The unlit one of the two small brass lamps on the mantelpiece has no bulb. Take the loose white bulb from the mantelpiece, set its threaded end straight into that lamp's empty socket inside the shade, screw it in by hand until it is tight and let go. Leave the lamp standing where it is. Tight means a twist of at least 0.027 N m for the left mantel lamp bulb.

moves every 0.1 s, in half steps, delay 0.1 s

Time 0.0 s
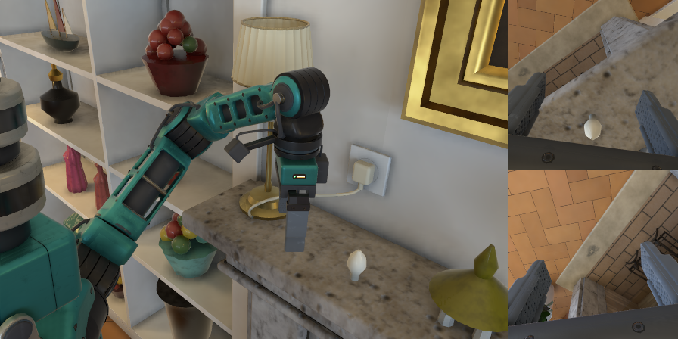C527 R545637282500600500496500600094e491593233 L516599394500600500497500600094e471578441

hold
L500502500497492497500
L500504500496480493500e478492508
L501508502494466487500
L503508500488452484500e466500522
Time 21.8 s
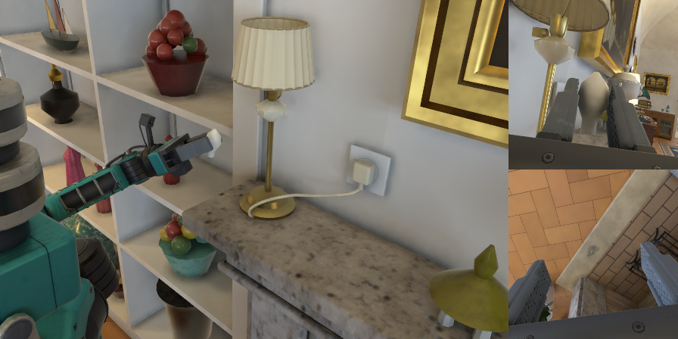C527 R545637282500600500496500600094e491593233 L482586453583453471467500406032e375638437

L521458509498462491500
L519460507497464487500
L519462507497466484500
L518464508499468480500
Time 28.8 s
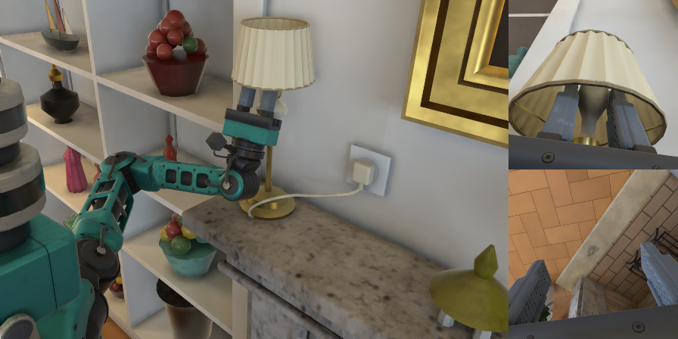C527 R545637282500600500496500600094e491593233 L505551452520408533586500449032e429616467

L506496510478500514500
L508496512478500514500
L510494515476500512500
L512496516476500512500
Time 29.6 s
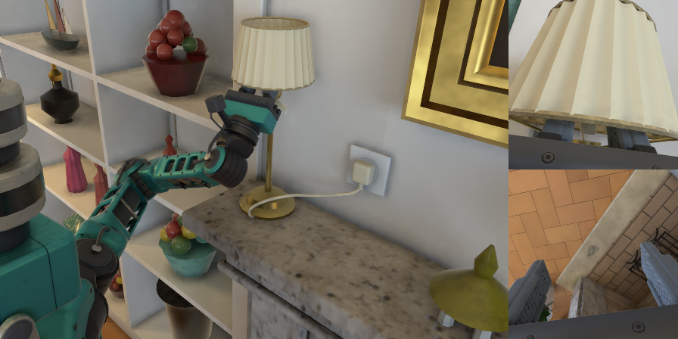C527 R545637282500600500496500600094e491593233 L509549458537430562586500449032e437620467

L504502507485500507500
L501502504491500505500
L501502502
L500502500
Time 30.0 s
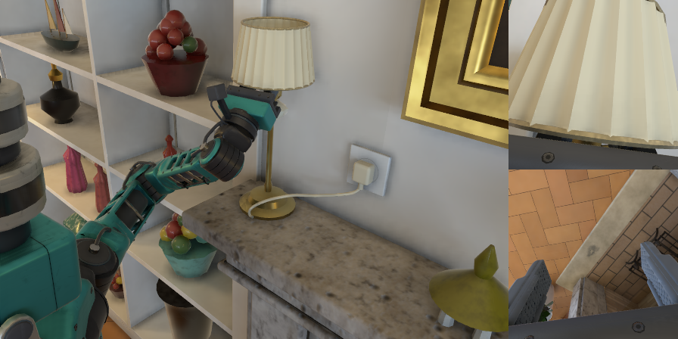C527 R545637282500600500496500600094e491593233 L509549459540438567586500449032e442622466

L500504500
L500504500
hold
hold
hold
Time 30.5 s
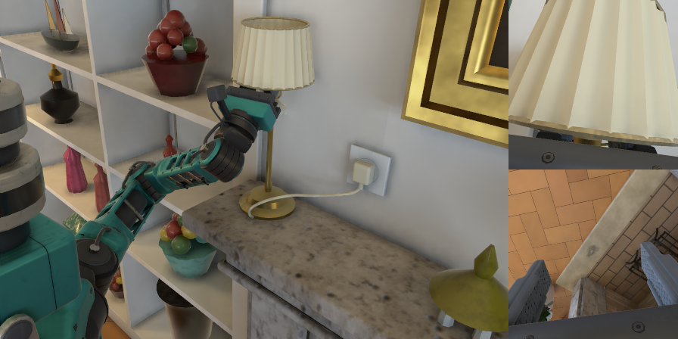C527 R545637282500600500496500600094e491593233 L509550459540438567586500449032e442622466

L500500500500500500510
L500500500500500500505
hold
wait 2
L499502496
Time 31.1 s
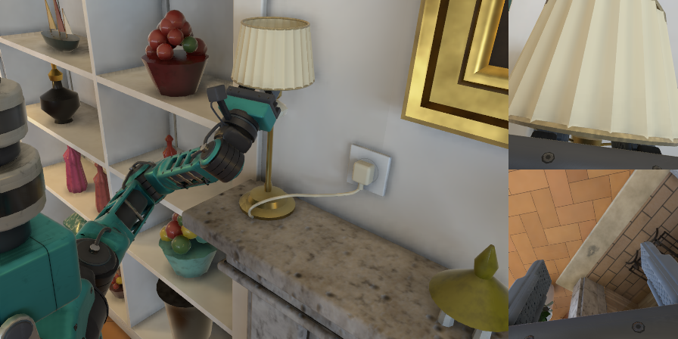C527 R545637282500600500496500600094e491593233 L509550459540438567586500449037e442622466

L496506493
L492510488
L488514484
L489518481506500498500
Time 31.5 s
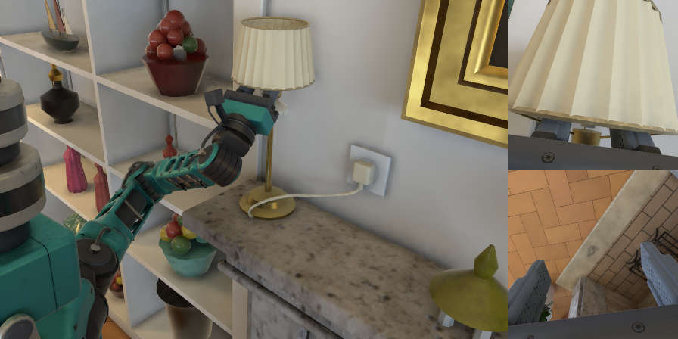C527 R545637282500600500496500600094e491593233 L508551457540438567586500449037e441621466

L489518478513500494500
L489516481518500490500
L489518481518500487500
L487524479524500485500
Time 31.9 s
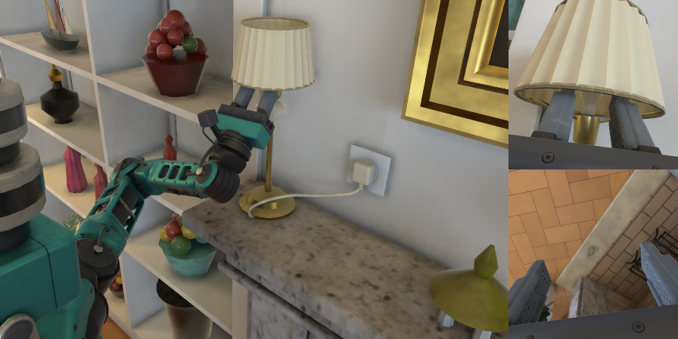C527 R545637282500600500496500600094e491593233 L505555453536429560586500449037e435619467

L485528476527502485500
L483524483519514489500
L483516493508526493503
L484510500503532497500
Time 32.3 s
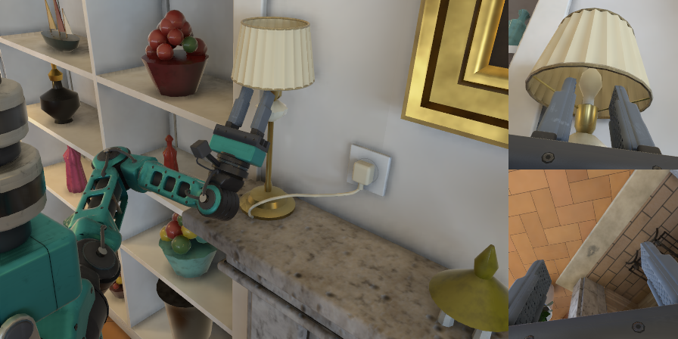C527 R545637282500600500496500600094e491593233 L502561449533417546582501443037e426613466

L487508506502534499500
L488506510500536500500
L490504513498536501505
L492502515498534501500
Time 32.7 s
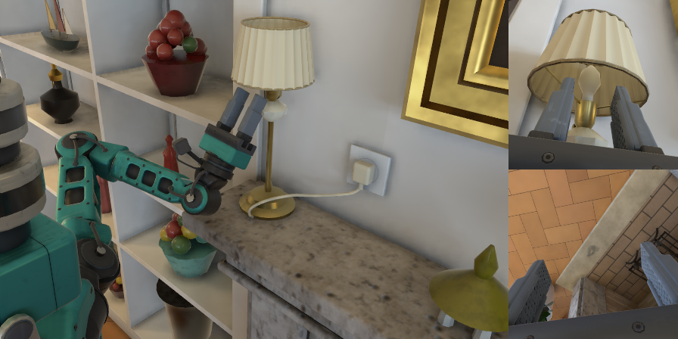C527 R545637282500600500496500600094e491593233 L499562450543417535564501423044e410602461

L495502515497534503500
L496504514497534505500
L493504514495534507505
L495502515495534510500
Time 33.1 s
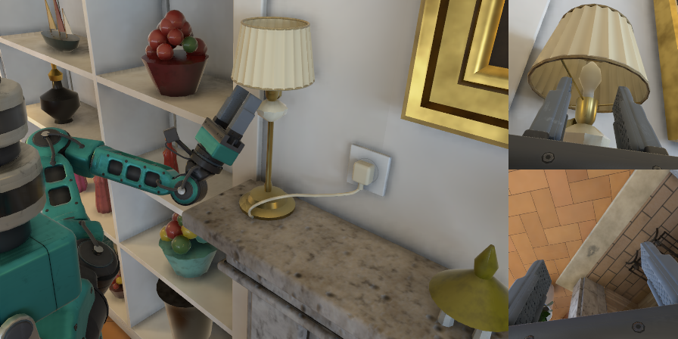C527 R545637282500600500496500600094e491593233 L498563453553419524542501409049e398598455

L497502515496534511500
L499502514496534511500
L499502514496534511500
L502500514499532514500
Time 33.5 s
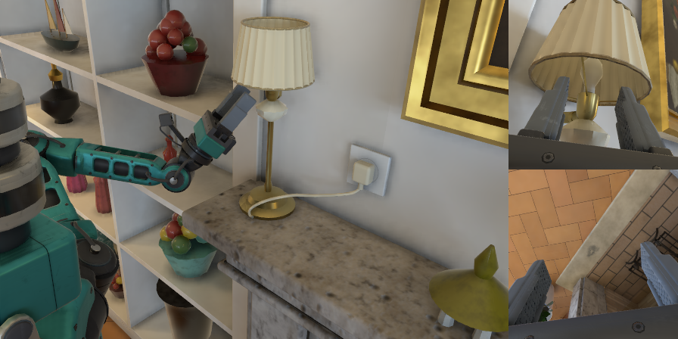C527 R545637282500600500496500600094e491593233 L497563456564424511517500401050e389597449

L503498513499528517500
L508494509497520515500
L511490504499510511500
L508492501498502507500
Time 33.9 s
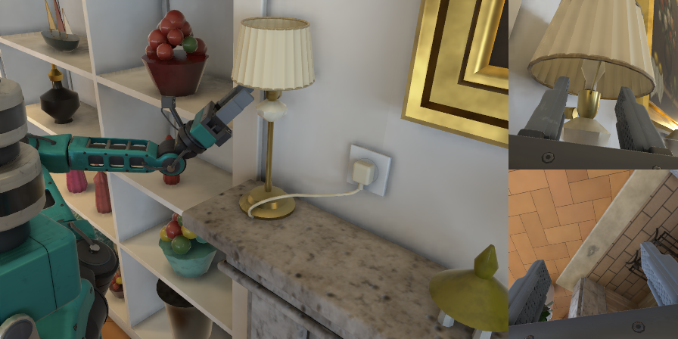C527 R545637282500600500496500600094e491593233 L498563459573432499499500400050e386597446

hold
hold
hold
L513490500502496499497
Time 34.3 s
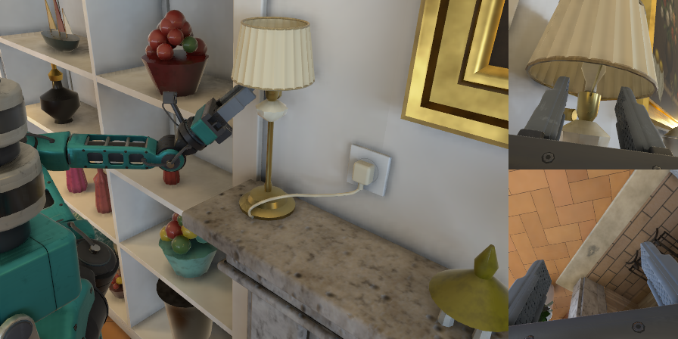C527 R545637282500600500496500600094e491593233 L499562459574433500499500400050e386596445

L524480498502490499492
L533472498500484500500e526480512
L533470498500480500500
L530472501500480500500
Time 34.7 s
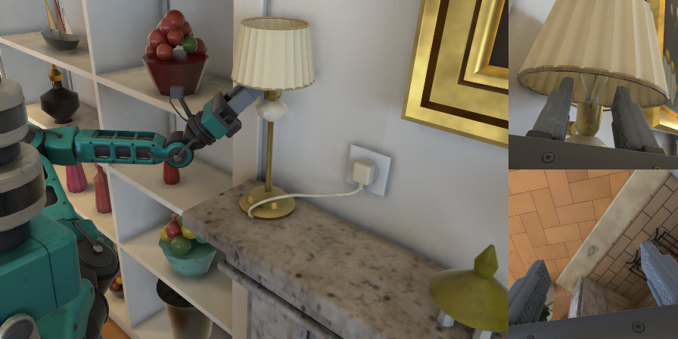C527 R545637282500600500496500600094e491593233 L505556459574433507510500400042e392592448

L527476503500480500500
L521480503500484500500
L515486503500488500490
hold
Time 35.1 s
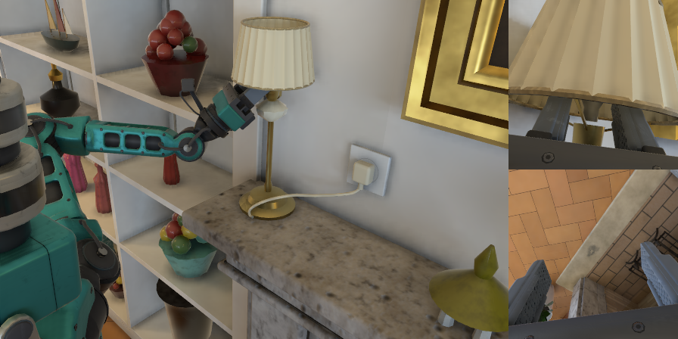C527 R545637282500600500496500600094e491593233 L510552459573433515521500402042e396588449

hold
L500500500
L500500500500500500497
hold
L500500500500504500496
L499500498500526500509
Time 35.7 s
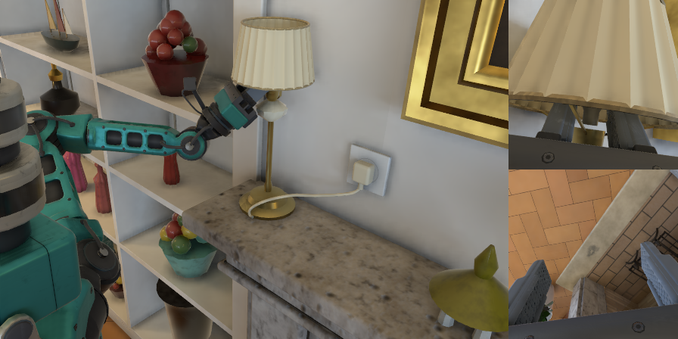C527 R545637282500600500496500600094e491593233 L511552459572433517523500403032e397587449

L499498496500548500500e496562530
L500498497500556500500
L500498497500556500510e518536524
L499500498500542500505
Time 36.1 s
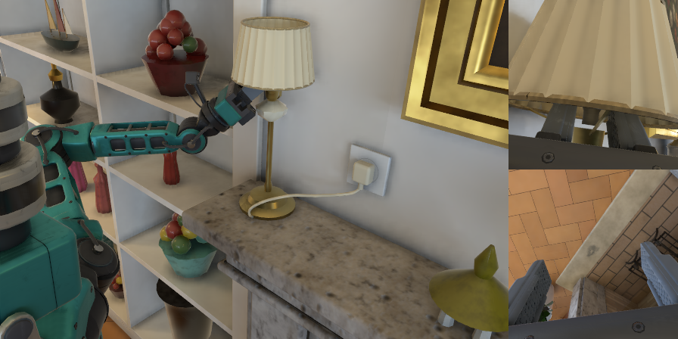C527 R545637282500600500496500600094e491593233 L511552459574433494493500400032e397597454

hold
L500500500499490498500
L500498500499462498500e486502493
L500500500500448500500e484482485
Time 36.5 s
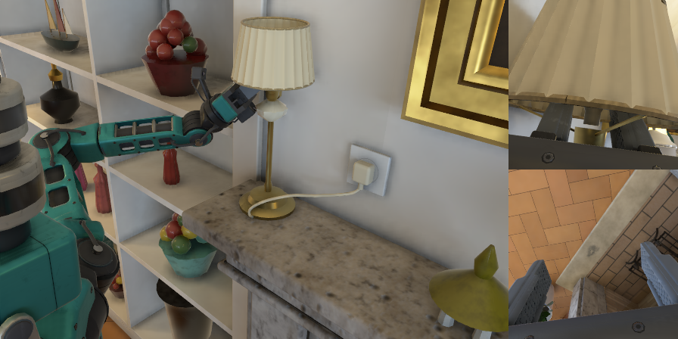C527 R545637282500600500496500600094e491593233 L510551459572433484479500402037e399599455

L500500500501444502500
L500502503501448502494
L501504504500466500500
L501502502500494500500
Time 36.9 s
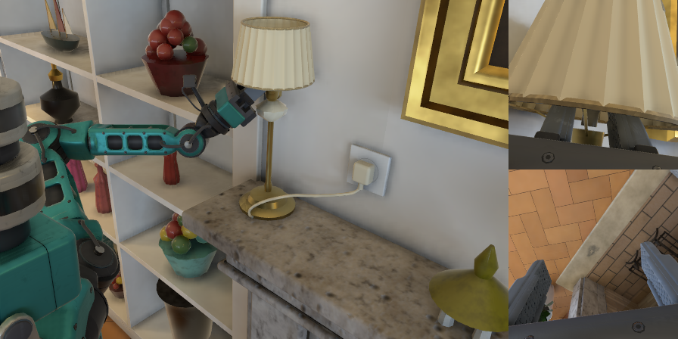C527 R545637282500600500496500600094e491593233 L510551459572433515521500402032e397590451

L502502499500526500500
L500502497500548500500e498562525
L500502497500554500500
L500502497500552500500
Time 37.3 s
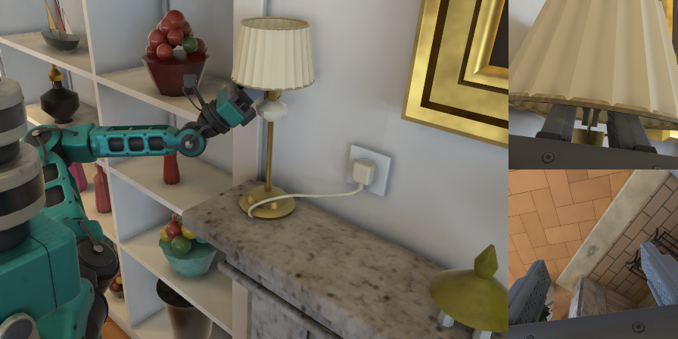C527 R545637282500600500496500600094e491593233 L510551459574432503504500400032e397598454

L502502499500542503505
L502502499500522503500
hold
hold
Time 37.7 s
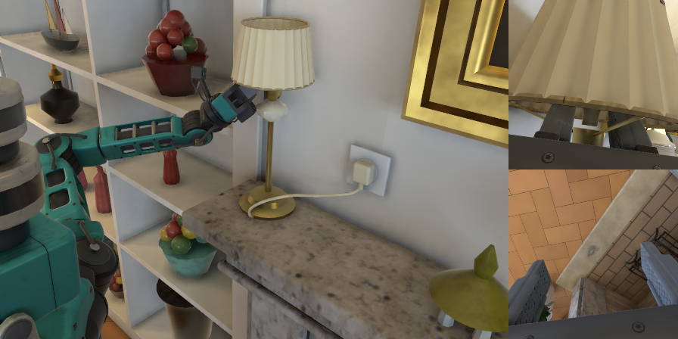C527 R545637282500600500496500600094e491593233 L511552458572433481475500403037e400602457

L498498501502490499500
L498498501502470499500e489508496
L498498501499454498500e484494490
L500500500500450500500
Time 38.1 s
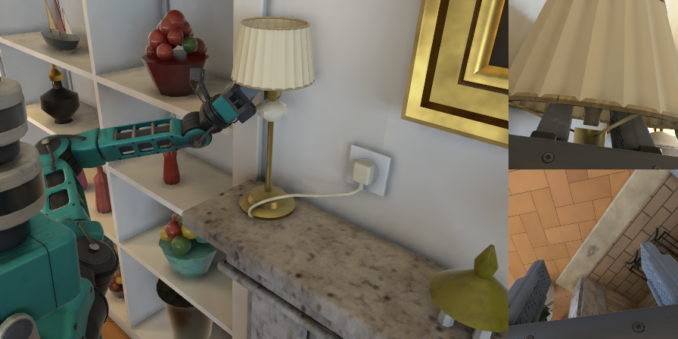C527 R545637282500600500496500600094e491593233 L511551459573433488485501401037e399603456

L501502502500448500500
L501502504498456501494
L501502504500478503500
hold
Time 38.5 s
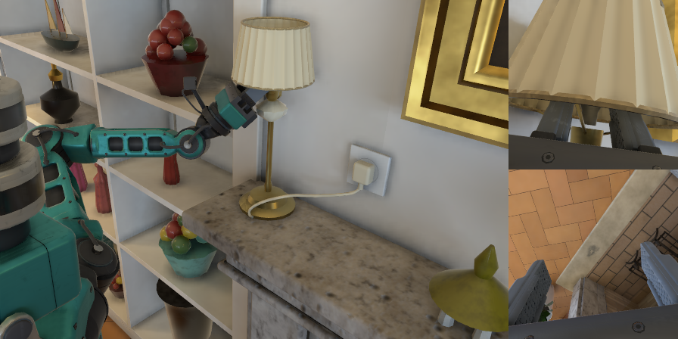C527 R545637282500600500496500600094e491593233 L511552459572433515520500402037e397595453

hold
L500500500500512500500
L500498497502534499500e499548517
L499498496500548497500
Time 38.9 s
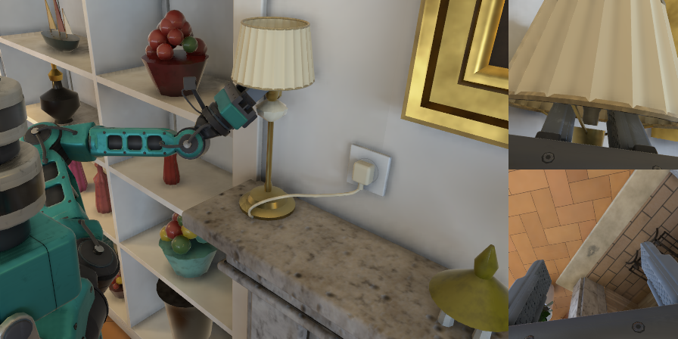C527 R545637282500600500496500600094e491593233 L511552459573433514519500402032e397595453

L499500498500550500500
L499500498500548500500e513518512
L499500498498538501505
hold
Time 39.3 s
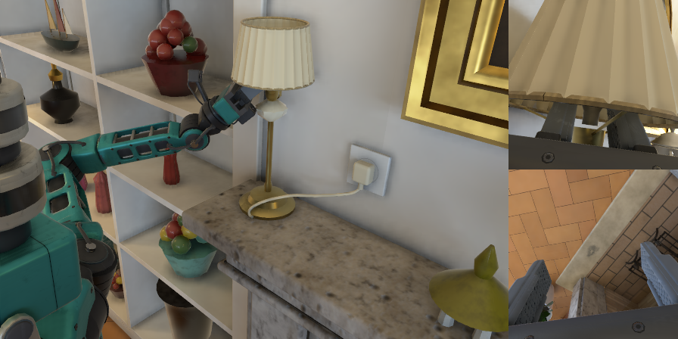C527 R545637282500600500496500600094e491593233 L510552459573433487483501401032e399606458

L500500500500504500500
hold
hold
hold
Le499488496
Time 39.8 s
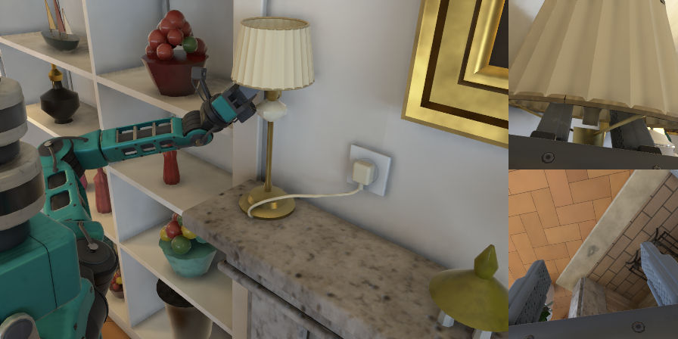C527 R545637282500600500496500600094e491593233 L510552458572433481475500403037e400604457

Le495468488
Le496452483
L500500500e499446480
Le502444477
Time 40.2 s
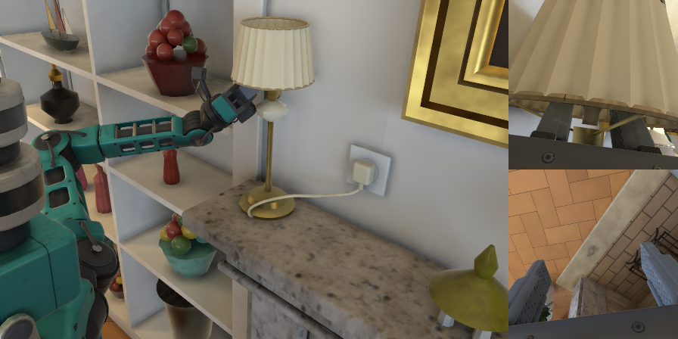C527 R545637282500600500496500600094e491593233 L510552458572433481475500403037e399598455

Le505442475
Le508442472
Le512442471
Le515442468
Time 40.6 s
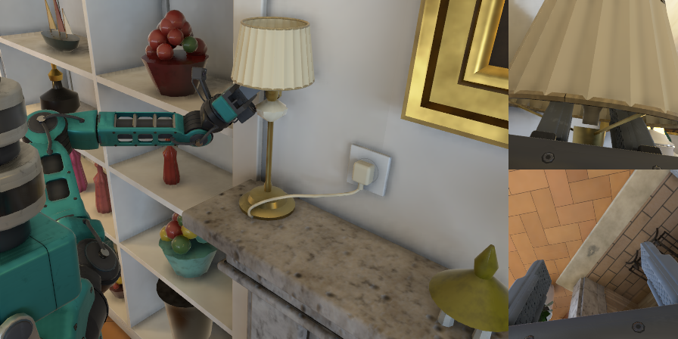C527 R545637282500600500496500600094e491593233 L510552458572433481475500403037e400586450

Le513456475
hold
hold
hold
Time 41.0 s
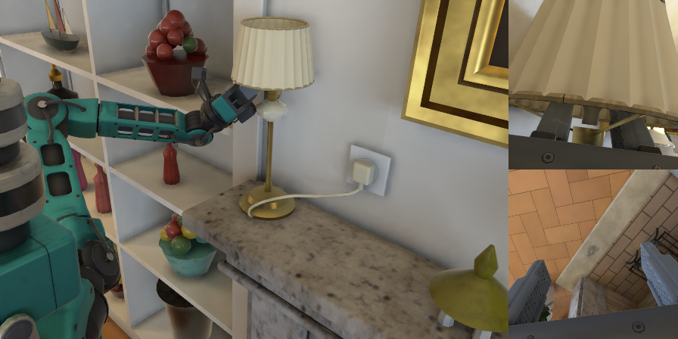C527 R545637282500600500496500600094e491593233 L511552458572433481475500403037e402577445

L500498503499474498500e479518503
L500498503499446498500e464536507
L498500501500438500500e472532508
L501502502501442502494e491514505
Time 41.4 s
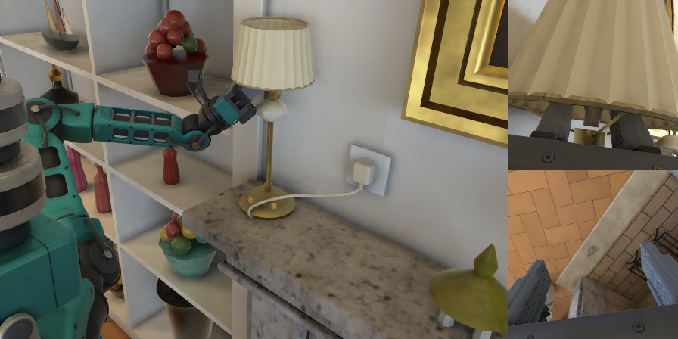C527 R545637282500600500496500600094e491593233 L510551459573432496495500400037e398581446

L503504503500462503500e501504502
L501502502
hold
L500502500500504500500
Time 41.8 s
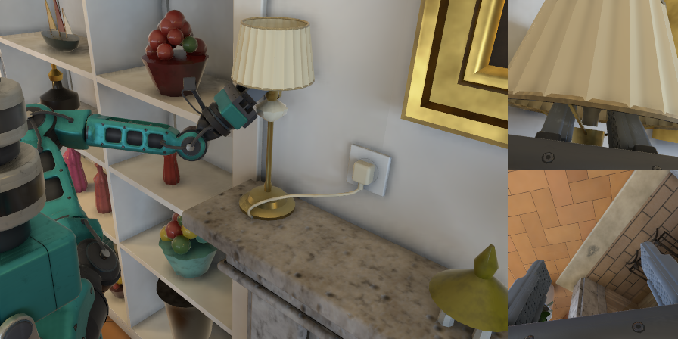C527 R545638282500600500496500600094e491593233 L510551459572433517523500403032e397583446

L500500497502528499500
L500500497502552499500e496564535
L500500500500562500500e505556533
L500502497500560500505
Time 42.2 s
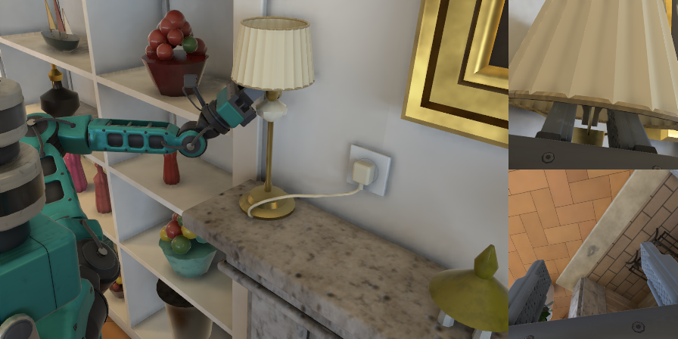C527 R545637282500600500496500600094e491593233 L510551459574432502502500400032e397590450

L499502498500536500500
L500502500500512503500
hold
L500498500500496500500
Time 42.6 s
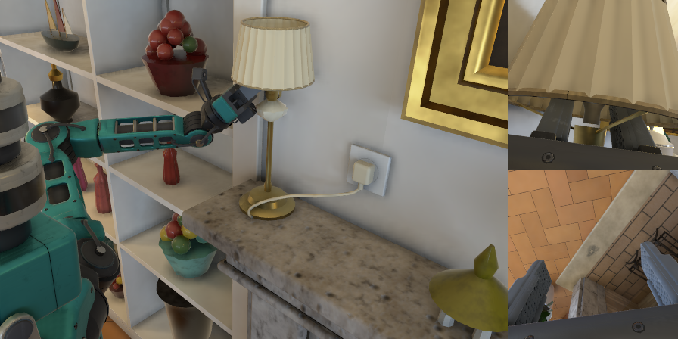C527 R545637282500600500496500600094e491593233 L511552459572433481474500403037e399594454

L500498503500474497500
L500498503500450497500e484500490
L500500500500440500500
L500502500500442503494e498448473
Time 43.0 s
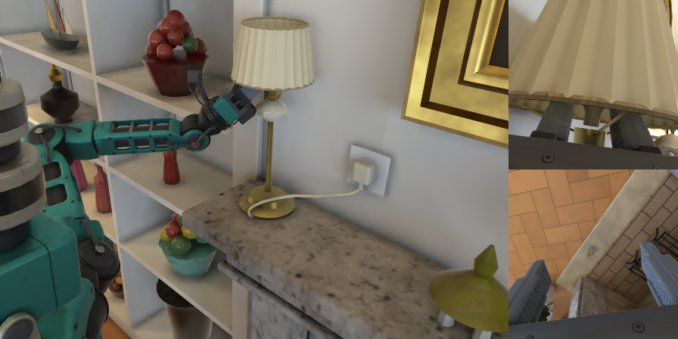C527 R545637282500600500496500600094e491593233 L510551459573432495493500400037e397594453

L501502504500460503500
L501502504500482500500
hold
L500502500500502500500
